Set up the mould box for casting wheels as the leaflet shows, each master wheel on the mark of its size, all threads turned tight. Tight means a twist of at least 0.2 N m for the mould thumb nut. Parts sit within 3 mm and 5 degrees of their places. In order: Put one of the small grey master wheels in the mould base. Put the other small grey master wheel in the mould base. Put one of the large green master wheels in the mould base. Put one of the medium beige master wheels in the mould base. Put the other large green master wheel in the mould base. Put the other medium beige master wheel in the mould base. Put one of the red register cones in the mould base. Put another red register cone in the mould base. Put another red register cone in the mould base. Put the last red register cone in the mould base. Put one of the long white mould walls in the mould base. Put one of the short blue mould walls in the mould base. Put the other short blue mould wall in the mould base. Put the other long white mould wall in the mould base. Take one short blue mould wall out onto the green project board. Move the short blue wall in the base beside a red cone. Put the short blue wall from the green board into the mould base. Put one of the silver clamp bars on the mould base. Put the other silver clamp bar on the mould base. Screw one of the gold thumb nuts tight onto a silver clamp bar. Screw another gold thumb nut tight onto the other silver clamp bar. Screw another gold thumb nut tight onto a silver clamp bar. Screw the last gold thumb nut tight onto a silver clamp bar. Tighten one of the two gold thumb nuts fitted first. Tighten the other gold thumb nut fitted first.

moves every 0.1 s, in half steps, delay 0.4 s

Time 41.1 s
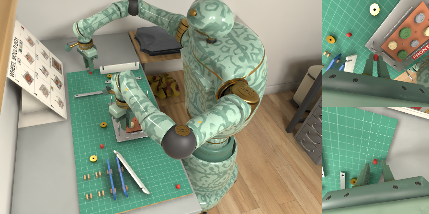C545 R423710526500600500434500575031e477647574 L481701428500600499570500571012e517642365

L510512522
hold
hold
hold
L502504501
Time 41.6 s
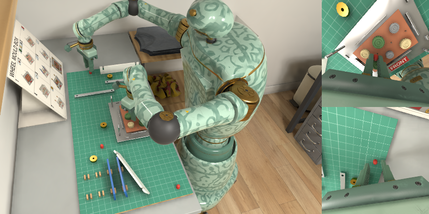C545 R424710526500600500434499575031e477647574 L487709444501600500563500578012e510644375

L504508501500498500500
L502510501
L500510500
L502510499
L502510499
L502510499
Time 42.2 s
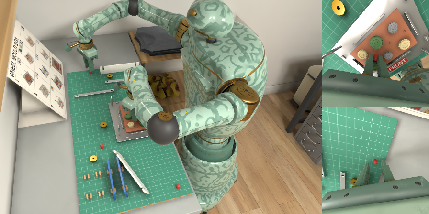C545 R424710526500600500434499575031e477647574 L488710444501600500562499579012e510645375

L500508500
hold
hold
L502500501
hold
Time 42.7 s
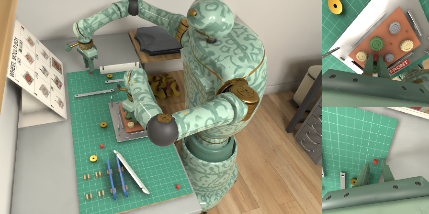C545 R423710526500600500434499575031e477647574 L488713444501600500562499578012e509647375

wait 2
R502508499 L502500499500500500510
R502518499498502501500 L502498499500500500505
R502526499
R502528501
R500520500
R500508500500500500469 L500496500
